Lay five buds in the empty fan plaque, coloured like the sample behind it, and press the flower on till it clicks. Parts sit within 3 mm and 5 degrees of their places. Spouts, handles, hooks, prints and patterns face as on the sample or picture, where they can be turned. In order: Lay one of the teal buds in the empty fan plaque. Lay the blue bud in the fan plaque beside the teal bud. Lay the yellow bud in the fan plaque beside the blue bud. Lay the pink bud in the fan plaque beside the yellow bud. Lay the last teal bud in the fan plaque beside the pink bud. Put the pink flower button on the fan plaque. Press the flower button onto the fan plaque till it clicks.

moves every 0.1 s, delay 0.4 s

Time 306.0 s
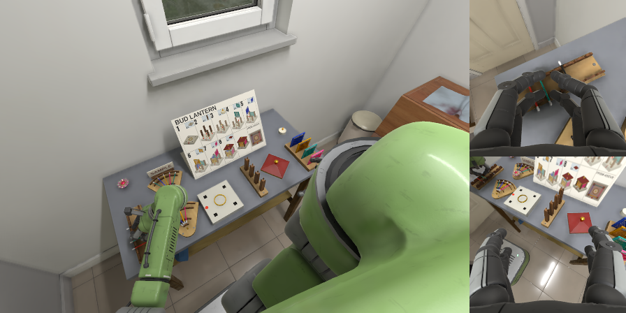C552 R566646345436570532545501589126t518426647i518574647m482574647r482426647e545611278 L417685313438577486488508599007t518511646i518488646m482488647r482511646e456629245

L496501495502485500500
L498505497502489500500
L499509498501494500500
L500509498500497500500
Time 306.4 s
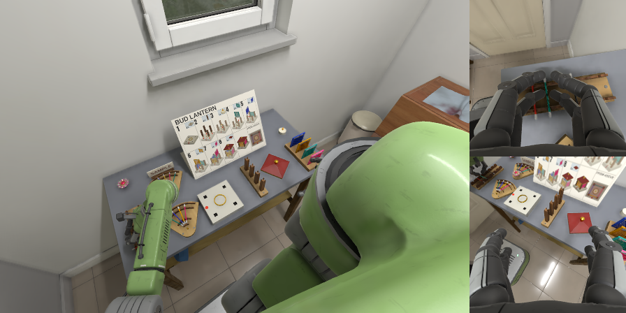C552 R566646345436570532545501589126t518426647i518574647m482574647r482426647e545611278 L413685310443578473462504592007t518511646i518488646m482488647r482511646e454628249

L500508498
hold
hold
hold
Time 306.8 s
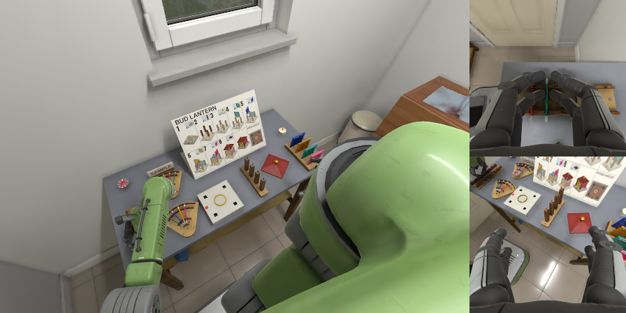C552 R566646344436570532545501589126t518426647i518574647m482574647r482426647e545611278 L412688309448578467449503586007t518511646i518488646m482488647r482511646e452627253

Lt500496500i500504500m500505500r500496500
hold
Lt500496500i500504500m500505500r500495500
Lt500496500i500504500m500501500r500498500
Lt500501500i500501500m500502499
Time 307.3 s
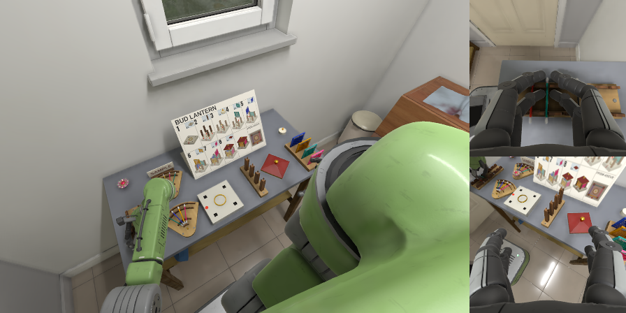C552 R566646344436570532545501589126t518426647i518574647m482574647r482426647e545611278 L412690308448578466449503586007t518511646i518488646m482488647r482511646e452627254

Lt500497498i500505498m500507497r500494497
Li500506497m500508497r500493497
Lt500496499m500508497r500492497
L500498499500501500500t500497500i500503499m500506498r500494498
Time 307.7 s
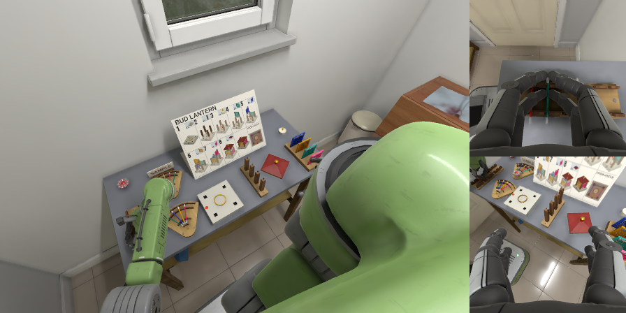C552 R566646344436570532545501589126t518426647i518574647m482574647r482426647e545611278 L412690309448578466449503586000t518507647i518492647m482491647r482509647e452627254

L500494499500503500500t500498499i500503499
L500491500500507501500t500498499
L501489501499511501500
L503490501498515501500
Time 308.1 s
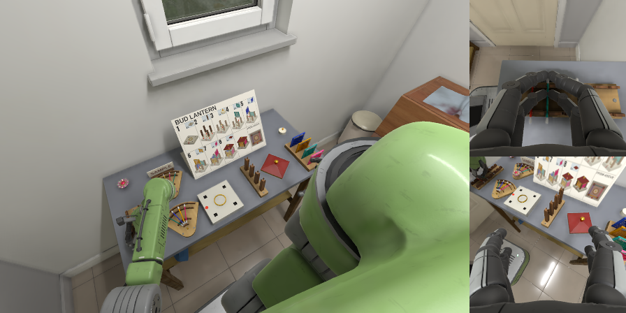C552 R566646345436570532545501589126t518426647i518574647m482574647r482426647e545611278 L412690309448578466449503586000t518507646i518494646m482492647r482508647e452627254

L505494502498517501500
L506497503498518501500
L508498505499519501500
L510498506499519501500
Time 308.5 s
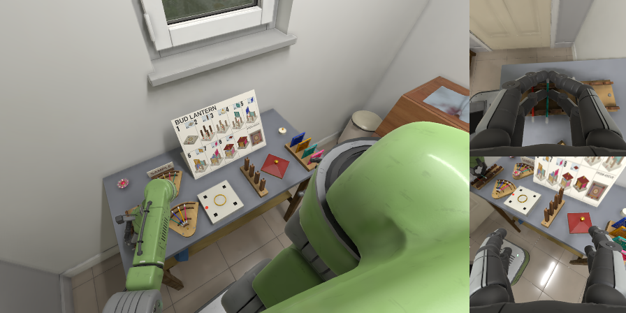C552 R566646344436570532545501589126t518426647i518574647m482574647r482426647e545611278 L413687309444578471457503590000t518507646i518493646m482492647r482508647e453628251

L512498507498519501500
L514498508498519502500
L516498509499518501500
L517498509499518501500
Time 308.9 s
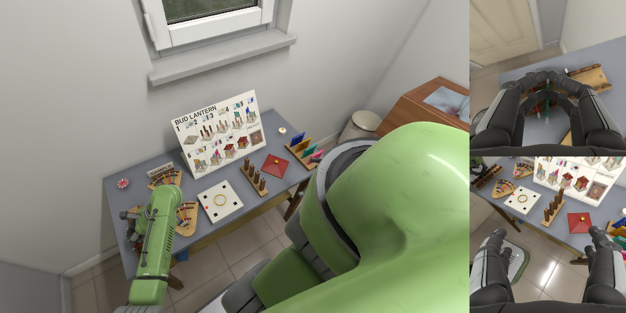C552 R566646345436570532545501589126t518426647i518574647m482574647r482426647e545611278 L415685312437576485483505598000t518507646i518493646m482492647r482508647e455630244

L519498511498519501500
L521499511498519501500
L521499512499519501500
L522500512499519501500
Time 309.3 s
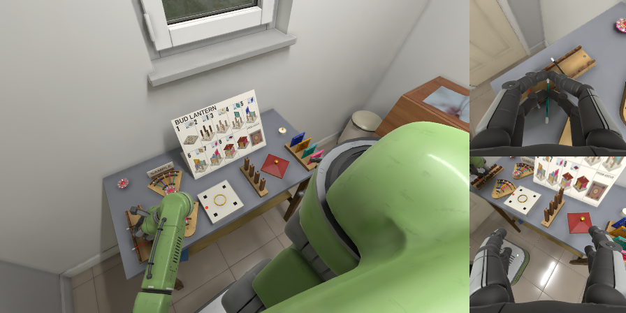C552 R566646345436570532545501589126t518426647i518574647m482574647r482426647e545611278 L421684316434575501510508599000t518507646i518493646m482492647r482508647e457631239

L522499513498518501500e502498495
L523499513498518501500e502498496
L522500513499519500500e501500495
L522501512499519500500e501502494
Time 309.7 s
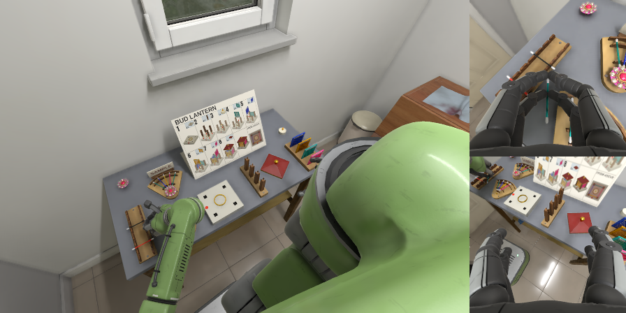C552 R566646345436570532545501589126t518426647i518574647m482574647r482426647e545611278 L431684323435574520541512591000t518507646i518493646m482492647r482508647e459632234

L521500511498519501500e500501495
L520501511498519501500e500501495
L518501510499519500500e499501494
L517501509499519500500
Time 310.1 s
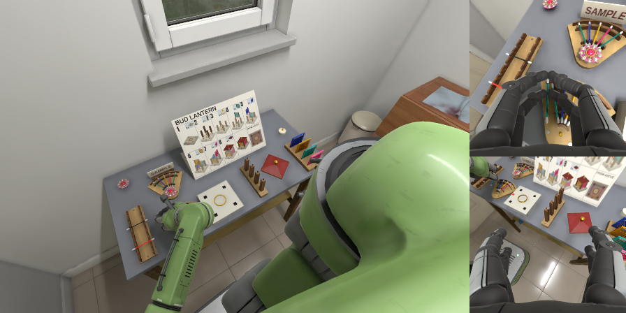C552 R566647345436570532545501589126t518426647i518574647m482574647r482426647e545611278 L440684328441574533561515578000t518507646i518493646m482492647r482508647e460633233

L516501508499519501500
L514501507498519501500
L511501505498519501500
L509501504499519501500
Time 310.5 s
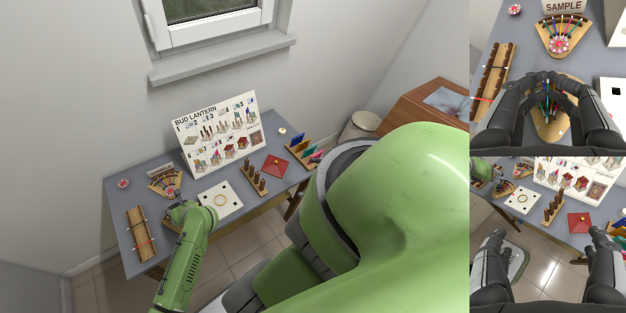C552 R566647345436570532545501589126t518426647i518574647m482574647r482426647e545611278 L450685335452574547582518555000t518507646i518493646m482492647r482508647e459633230

L507501503499519501500
L505501502498518500500
L504501501498516500500
L503502500499512500500
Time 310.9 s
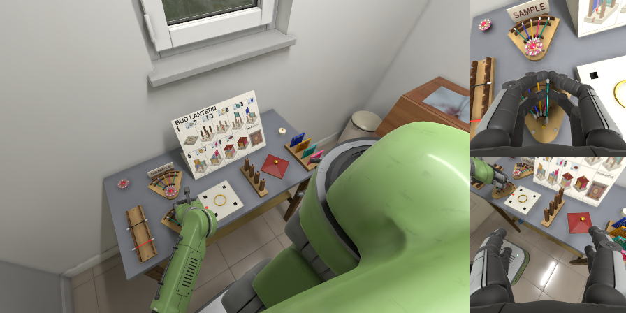C552 R566647345436570532545501589126t518426647i518574647m482574647r482426647e545611278 L456686338466575557593521529000t518507646i518493646m482492647r482508647e458633228

L501506499500508500500
L500508499500505500500
L500507499
L499504499
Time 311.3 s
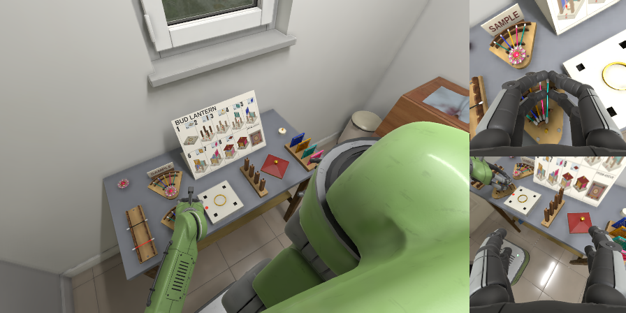C552 R566647345436570532545501589126t518426647i518574647m482574647r482426647e545611278 L459686340480576562597522504000t518507646i518493646m482492647r482508647e457633225

L499502499500500500500
hold
hold
hold
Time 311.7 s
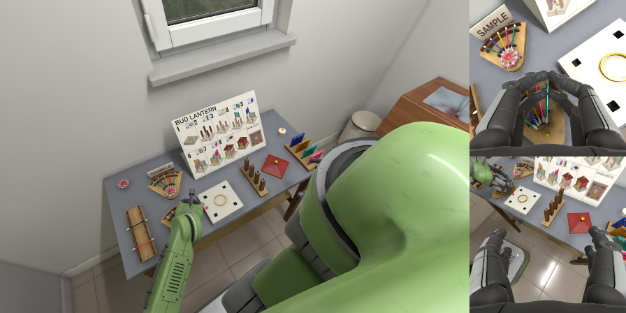C552 R566647345436570532545501589126t518426647i518574647m482574647r482426647e545611278 L459689340484576563597522498000t518507646i518493646m482492647r482508647e457634225

Lt500499499i500502499m500504498r500496498
Lt500502500i500498500m500500499r500500499
Lt500504501i500496501m500497500r500503500
Lm500497500r500503500
Lt500503500i500497500m500497500r500503500
L500499499r500501500
L500495499m500499500
L500491499
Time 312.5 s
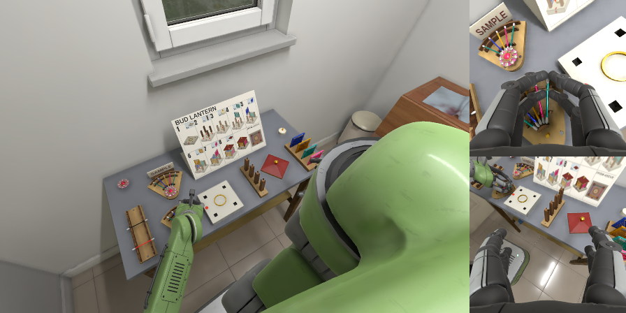C552 R566647345436570532545501589126t518426647i518574647m482574647r482426647e545611278 L459690340484576562597522498002t518509647i518491647m482491647r482510647e457634225

L500487499
L499486499
L499490499
hold
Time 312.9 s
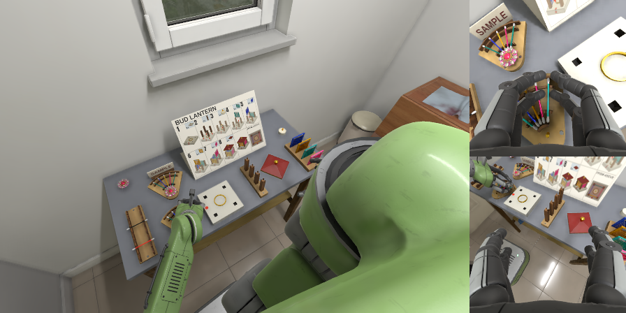C552 R566647345436570532545501589126t518426647i518574647m482574647r482426647e545611278 L459688340484576563597522498006t518511646i518489646m482488647r482511647e457634225

L500499499
hold
L499499499t500503500i500497500m500498500r500503500
L496499501500499500500t500508500i500492500m500492500r500508500
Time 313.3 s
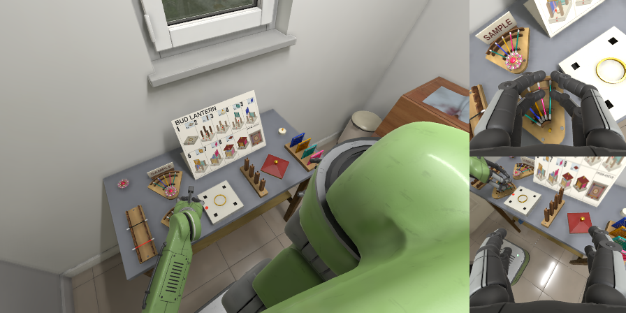C552 R566647345436570532545501589126t518426647i518574647m482574647r482426647e545611278 L459684340484576562597522498006t518511646i518489646m482488647r482511647e457633225

L491498503501497499500t500513500i500486500m500487500r500514500
L482497506501495498500t500516500i500483500m500483500r500517500
L475496509501493498500t500516500i500482500m500483500r500517500
L468495512502491498500i500488500r500512500
L464495513502490497500m500493500
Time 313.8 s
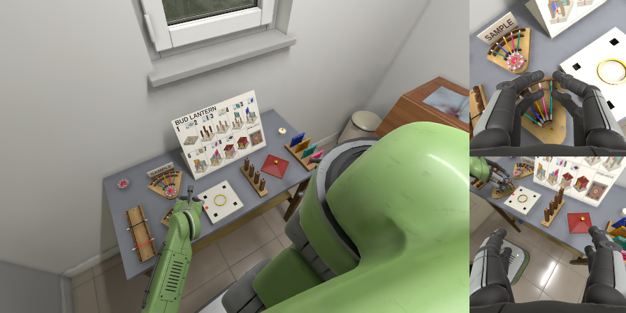C552 R566647345436570532545501589126t518426647i518574647m482574647r482426647e545611278 L458684341483576562598522500021t518519646i518482646m482482647r482518647e457633225

L460493514502490497500
L458493515502490497500
L457493516502490497500
L456494517501490498500
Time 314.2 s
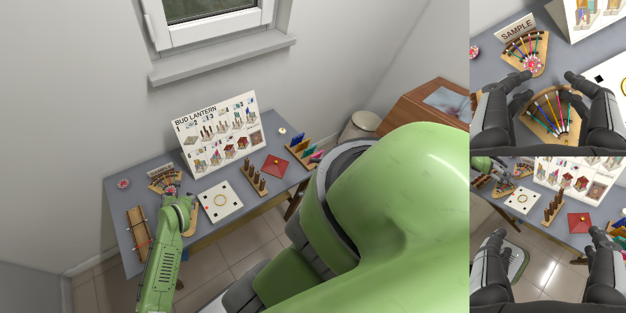C552 R566647345436570532545501589126t518426647i518574647m482574647r482426647e545611278 L447682345479576562598519511052t518534646i518466646m482467647r482533647e456633228

L455494516501490498500
L455494516502490497500
L455494516502489497500
L455495516502489497500
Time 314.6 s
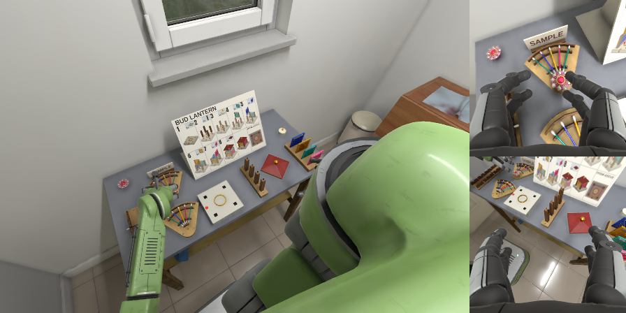C552 R566647345436570532545501589126t518426647i518574647m482574647r482426647e545611278 L428680352473575560596514525054t518535646i518465646m482465647r482535647e454631236

L456494516502490498500
L458495515502490498500
L459495515502490497500
L462496513502490497500
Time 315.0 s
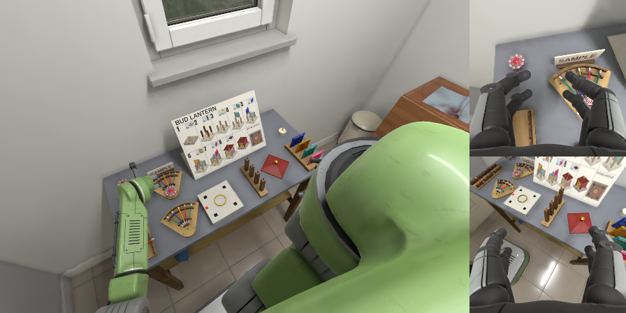C552 R566647345436570532545501589126t518426647i518574647m482574647r482426647e545611278 L406678360467575557590508542054t518535646i518465646m482465647r482535647e447627250

L467496512502491498500
L472499509501492498500
L480508506501494498500
L487520503501496499500
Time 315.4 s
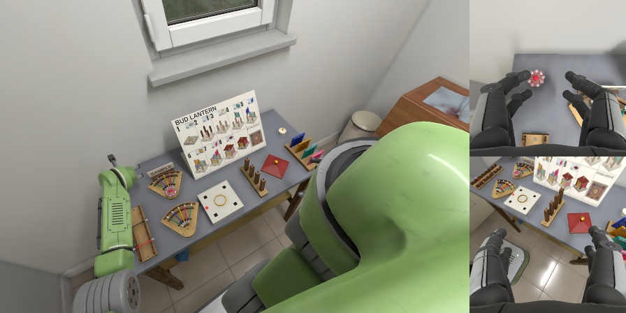C552 R566647344436570532545501589126t518426647i518574647m482574647r482426647e545611278 L388676367462575554584503555054t518535646i518465646m482465647r482535647e439621261

L494523501
L498518500
L501510499
L501503498
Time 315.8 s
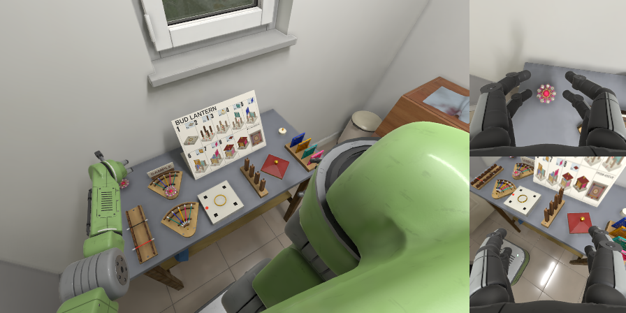C552 R566647344436570532545501589126t518426647i518574647m482574647r482426647e546611278 L380679370460576551579500562054t518535646i518465646m482465647r482535647e435617267

hold
hold
L500504499
L501509499
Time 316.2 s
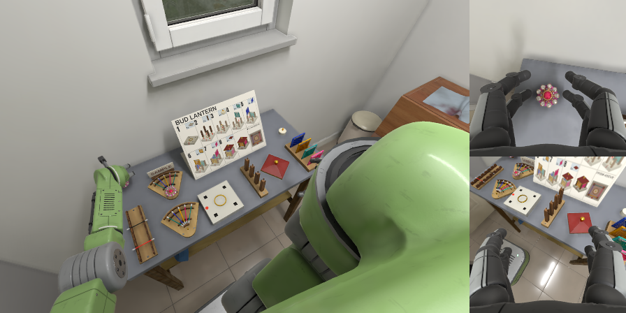C552 R566647344436570532545501589126t518426647i518574647m482574647r482426647e546611278 L379686370459576551578500563054t518535646i518465646m482465647r482535647e433617270

L501512499
L500512499
L500509498
L500505498
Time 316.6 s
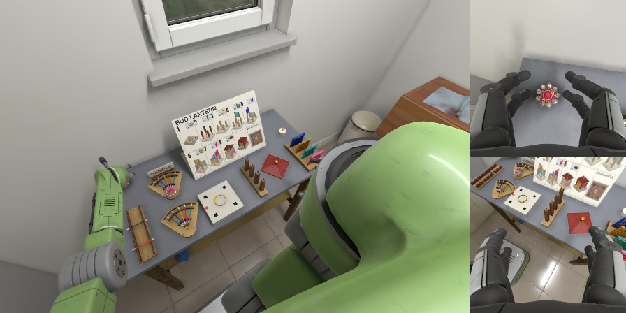C552 R566647344436570532545501589126t518426647i518574647m482574647r482426647e545611278 L379687371459576551578500563054t518535646i518465646m482465647r482535647e433616270

hold
hold
hold
L500499499
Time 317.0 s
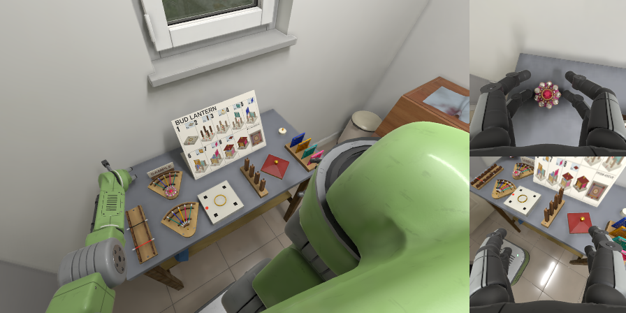C552 R566647344436570532545501589126t518426647i518574647m482574647r482426647e546611278 L379692370459576551578500563054t518535646i518465646m482465647r482535647e432616272

Lt500497500i500502500m500503500r500497500
Lt500495500i500505500m500505500r500495500
Lm500505500r500495500
Lt500495500i500505500m500505500r500495500
Lt500499500i500502500r500497500
Lt500496499i500506499m500508498r500493498
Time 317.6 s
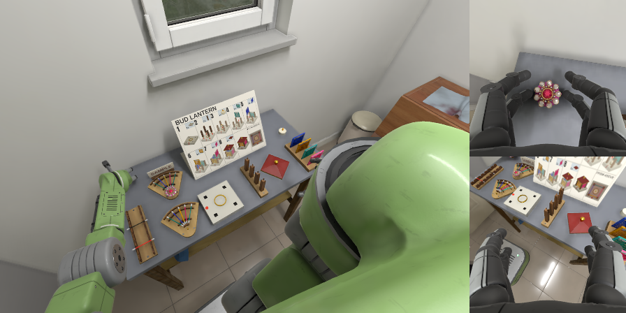C552 R566647344436570532545501589126t518426647i518574647m482574647r482426647e545611278 L379692370459576551578500563052t518534646i518466646m482466647r482534647e432616272

Lt500493498i500510498m500513497r500487497
L500498499t500493498i500511497m500514496r500486496
L500495499r500487497
L501483498t500505502i500494502m500502500r500498500
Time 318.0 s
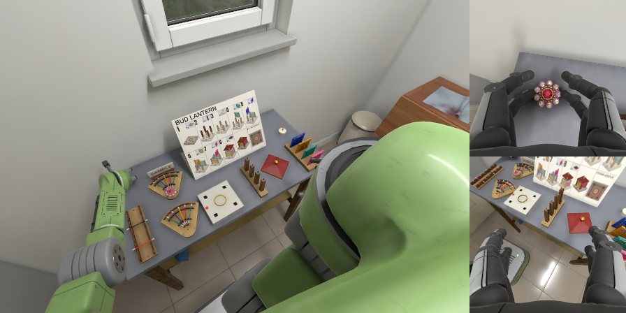C552 R566647344436570532545501589126t518426647i518574647m482574647r482426647e545611278 L379692370459576551578500563041t518529646i518471646m482470647r482531647e432616272

L502471497m500502500r500497500
L506463494500501500500m500503500
L511463491r500495500
L519476487500501500500m500505500
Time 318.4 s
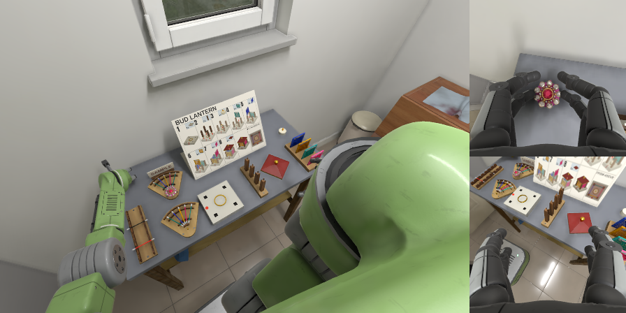C552 R566647344436570532545501589126t518426647i518574647m482574647r482426647e546611278 L379691370459576551578500563025t518522645i518481644m482471646r482530646e432616272

L525490483500502500500i500499500r500494500
L531500479m500506499r500494499
L536502476500502500500
L539504474m500507499r500493499
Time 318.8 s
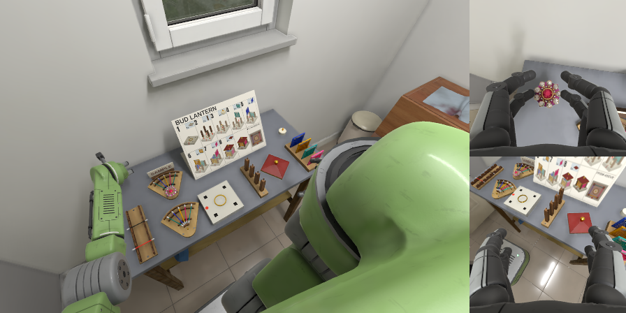C552 R566647344436570532545501589126t518426647i518574647m482574647r482426647e546611278 L383676368460575552579500562039t518528647i518473647m482469647r482530647e436619265

L540504474500501500500m500507498r500493498
L540504474500502500500m500508498
L540504474r500492498
L539505474500501500500m500508498
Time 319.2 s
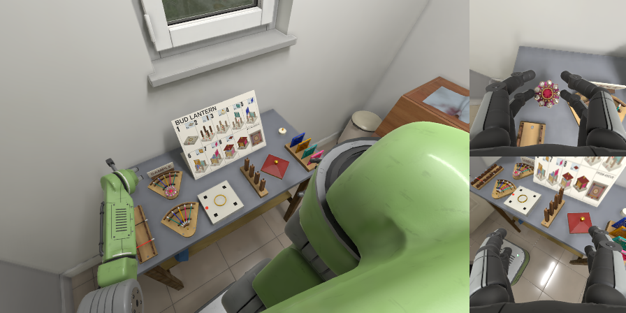C552 R566647344436570532545501589126t518426647i518574647m482574647r482426647e545611278 L399676358461576553581500559039t518528647i518472647m482470647r482530647e445627251

L539505474500502500500r500491498
L540505473m500509498
L540505473500502500500r500490498
L539505474m500510498
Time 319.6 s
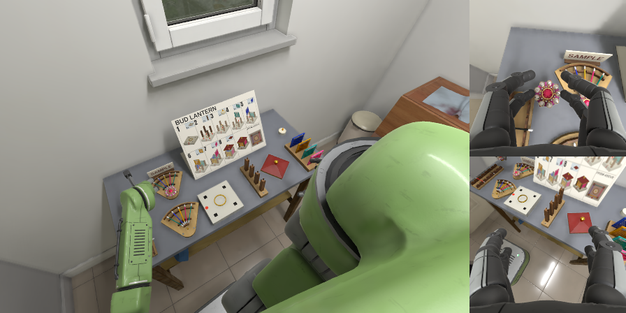C552 R566647345436570532545501589126t518426647i518574647m482574647r482426647e545611278 L416677347462575554582500558039t518528647i518472647m482470647r482530647e452631238

L539506474500502499500
L539506475r500489498
L538506475500502500500m500511498r500489497
L533505478
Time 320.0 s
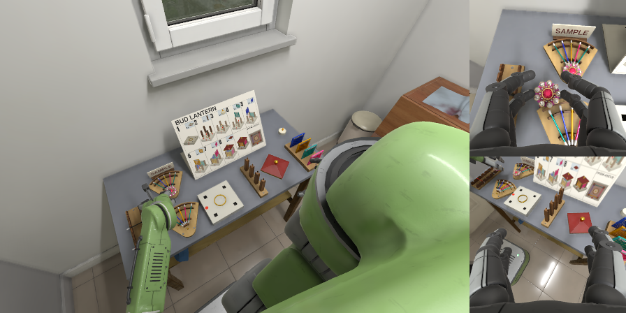C552 R566647345436570532545501589126t518426647i518574647m482574647r482426647e545611278 L431679338463575555583500555039t518528647i518472647m482470647r482530647e455633228

L528504481499502499500r500488497
L521503486m500512497
L514503490500501500500
L507506495500501500500m500513497r500488497
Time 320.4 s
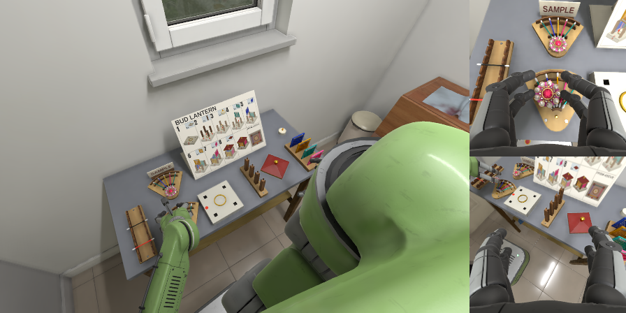C552 R566647345436570532545501589126t518426647i518574647m482574647r482426647e545611278 L448682327464575556585500553039t518528647i518472647m482470647r482530647e456633218

L503509497
L501509499m500513497r500487497
L500506500m500514497
hold
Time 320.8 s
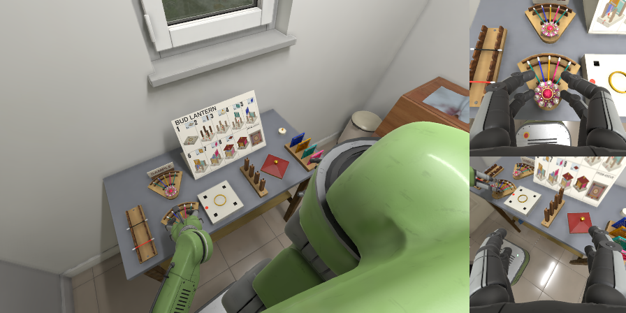C552 R566647345436570532545501589126t518426647i518574647m482574647r482426647e545611278 L456683322465575556585500552039t518528647i518472647m482470647r482529647e455633214

Lr500486497
Lm500515497
hold
Lt500503500i500497500m500512497r500489497
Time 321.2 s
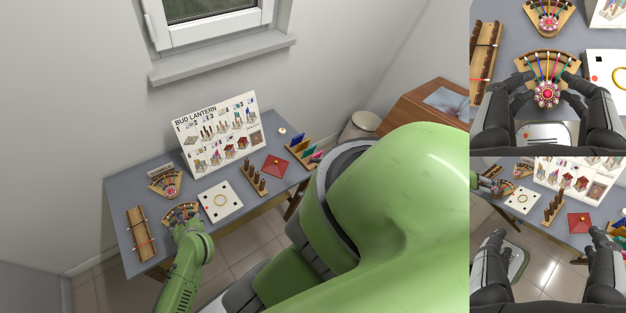C552 R566647345436570532545501589126t518426647i518574647m482574647r482426647e545611278 L457687322466576556586500552039t518528647i518472647m482470647r482529647e455634214

L499503499500502500500t500504500i500496500m500511497r500490497
L499505499500503500500m500510497
L499505499r500490497
L500504499m500509497
L500503499r500491498
L500502499m500508498
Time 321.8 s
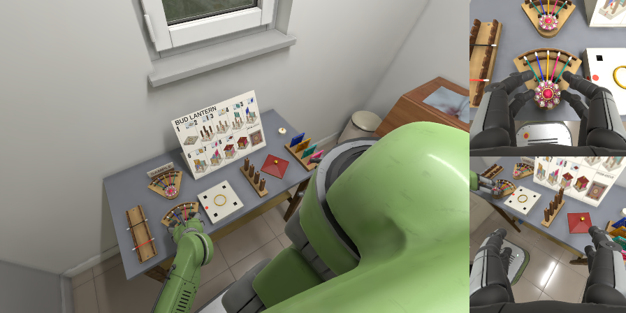C552 R566647345436570532545501589126t518426647i518574647m482574647r482426647e545611278 L457688322467576556587500550046t518531647i518469647m482471647r482530646e455634213

Lr500492498
Lm500508498
Lm500507499
Lr500493499
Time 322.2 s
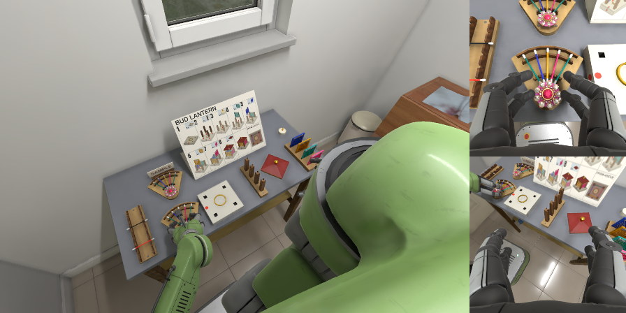C552 R566647345436570532545501589126t518426647i518574647m482574647r482426647e545611278 L457689322468576557587500549047t518532647i518468647m482470646r482530646e455635213

hold
Lm500506499
Lr500494499
L499501500
Lm500505499
Lr500495499
hold
Lm500504500r500495500
Lt500504500i500496500m500499500r500501500
hold
Lm500498500r500502500
Lm500498500r500502500
Lm500497500r500503500
Lm500496500r500503500
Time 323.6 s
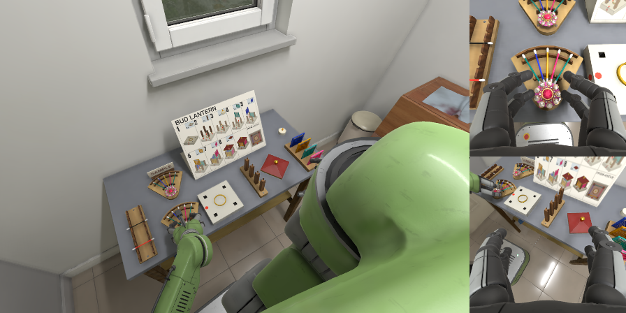C552 R566647345436570532545501589126t518426647i518574647m482574647r482426647e545611278 L457690322468576557587500549049t518533647i518468647m482469646r482531646e455635213

hold
L500498499r500502500
L500495499
L500492499
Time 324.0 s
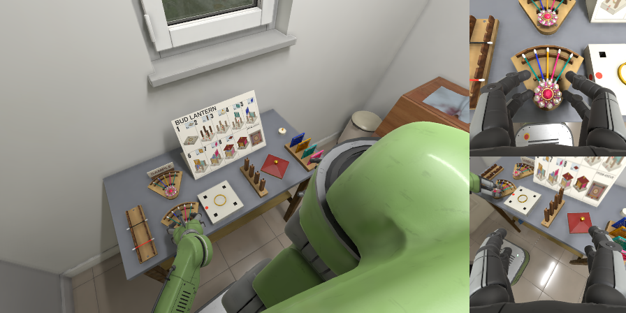C552 R566647345436570532545501589126t518426647i518574647m482574647r482426647e545611278 L457690322468576557587500549055t518536647i518465647m482466646r482534646e455635213

L499490499
L499491500
L500494500
hold
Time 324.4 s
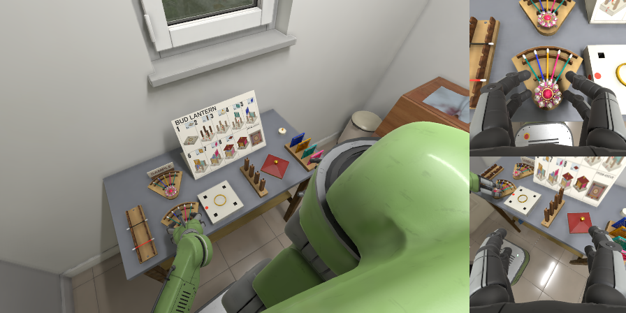C552 R566647345436570532545501589126t518426647i518574647m482574647r482426647e545611278 L457688322468576557587500549055t518536647i518465647m482464646r482535646e455634213

L500499499
hold
hold
Lt500494500i500506500m500505501r500495501
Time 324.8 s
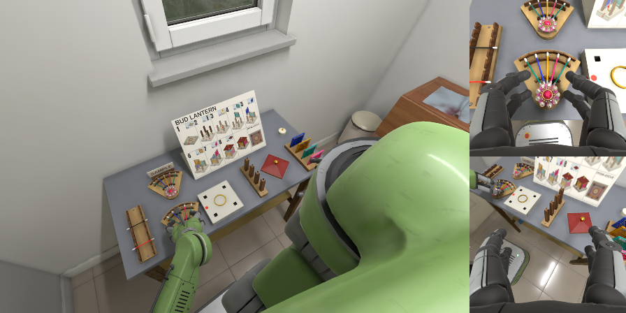C552 R566647345436570532545501589126t518426647i518574647m482574647r482426647e545611278 L457686322468576557587500549055t518536647i518465647m482464646r482536646e455634213

Lt500489500i500511500m500511501r500489501
Lt500488500i500512500m500512500r500488500
Lt500487500i500512500m500513500r500487500
Lt500498499i500503499m500503499r500496499
Lt500494498i500508498m500509498r500491498
Lt500497500i500504500m500504500r500496500
Lt500497500i500503500m500503500r500497500
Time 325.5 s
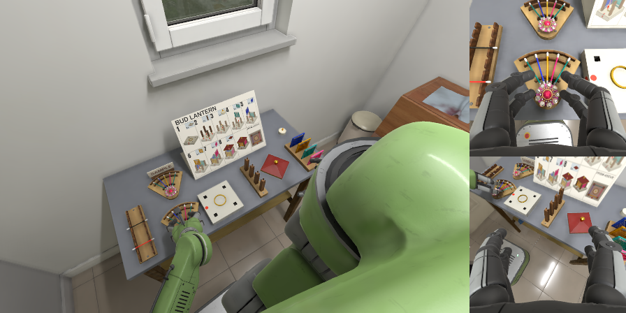C552 R566647345436570532545501589126t518426647i518574647m482574647r482426647e545611278 L457686322468576557587500549033t518524647i518475647m482474647r482526647e455634213

Lt500495499i500506498m500507498r500493498
Lt500500501i500501500m500501500r500499500
L499500499t500497499i500504499m500505499r500495499
L500502499t500502501i500498502m500498502r500503502
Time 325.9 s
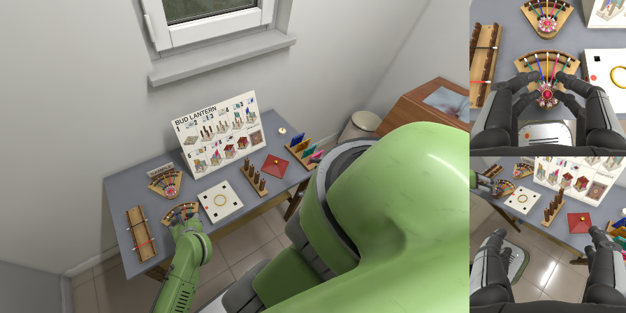C552 R566647345436570532545501589126t518426647i518574647m482574647r482426647e545611278 L457686322468576557587500549020t518518646i518482646m482482646r482518646e455634213

L500504499m500498501
L500506499r500503501
L499507499
L499510499m500498501r500503501
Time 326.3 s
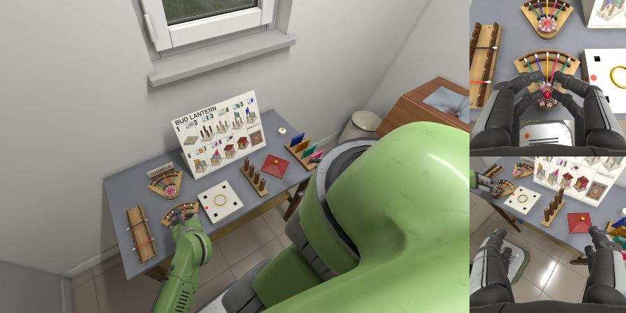C552 R566647345436570532545501589126t518426647i518574647m482574647r482426647e545611278 L457686322468576557587500549015t518516646i518485645m482485645r482515645e455634213

L499511498r500504501
L499513498
L498514498r500505502
Lr500506503
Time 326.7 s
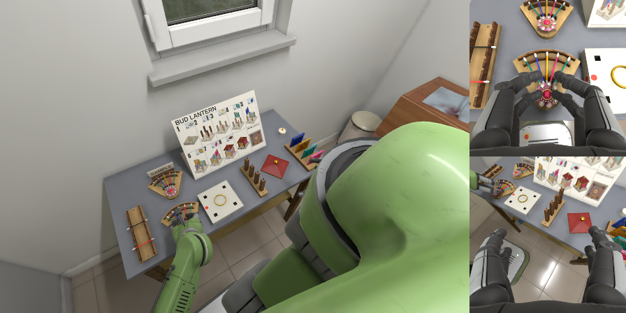C552 R566647345436570532545501589126t518426647i518574647m482574647r482426647e545611279 L457687323468575557587500549018t518517647i518483647m482484646r482515646e455634214

Lm500498503
Lr500507503
Lr500508503
L498511498t500506500i500494500m500491503r500515503
